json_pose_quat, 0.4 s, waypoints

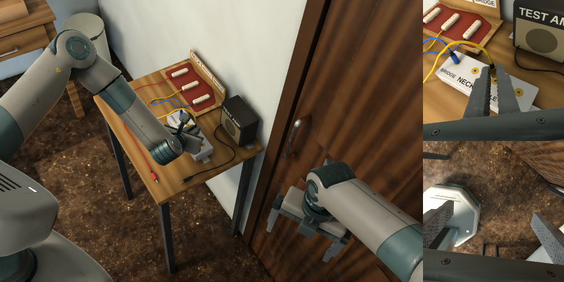R 439 -359 273, 0 0 -100, 0 -100 0, 128. L 713 81 79, 78 11 -62, 14 -99 0, 11. Base. Camera 25 -323 1135, 52 26 -81, 49 -87 4
{"right": {"position": [0.439, -0.359, 0.273], "rotation": [0.001, -1.000, 0.000, 0.001], "gripper": 0.128}, "left": {"position": [0.713, 0.081, 0.079], "rotation": [0.032, -0.896, -0.064, -0.437], "gripper": 0.011}, "base": [0.000, 0.000, 0.000]}

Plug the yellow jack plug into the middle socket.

{"right": {"position": [0.438, -0.360, 0.273], "rotation": [0.000, -1.000, 0.000, 0.000]}, "left": {"position": [0.714, 0.082, 0.077], "rotation": [0.032, -0.897, -0.064, -0.436], "gripper": 0.000}}
